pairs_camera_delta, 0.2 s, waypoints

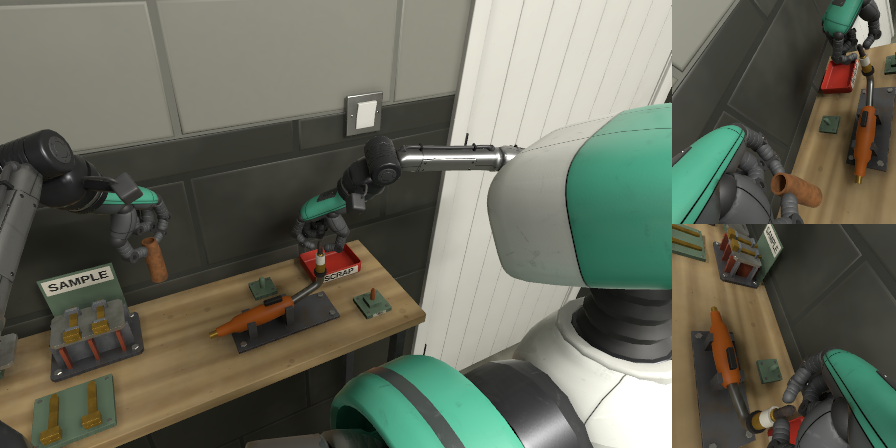R -31 51 800, 0 83 56, -96 -16 23, 8, tips 17 31 106, 18 62 108, 6 45 69, -10 42 61, -22 40 55. L -284 41 642, -1 83 56, -31 53 -79, 8, tips 19 -31 108, 18 -63 109, 6 -45 63, -10 -43 56, -22 -42 51. Base. Camera 639, 1 -83 -56

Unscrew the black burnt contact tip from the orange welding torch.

R: position x=+2 y=+0 z=+0 rotation rx=-0.1 ry=+23.3 rz=+15.9 grip=-1 thumb thumb_x=+0 thumb_y=+0 thumb_z=+0 index index_x=+0 index_y=+0 index_z=+0 middle middle_x=+0 middle_y=-1 middle_z=+4 ring ring_x=+0 ring_y=-1 ring_z=+4 little little_x=+1 little_y=-1 little_z=+3 | L: position x=+0 y=+0 z=+0 grip=-8 thumb thumb_x=+3 thumb_y=-27 thumb_z=-19 index index_x=+6 index_y=+27 index_z=-20 middle middle_x=+0 middle_y=+0 middle_z=+0 ring ring_x=+0 ring_y=+0 ring_z=+0 little little_x=+0 little_y=+0 little_z=+0 | base forward=+0 left=+0 turn_left=+0.0
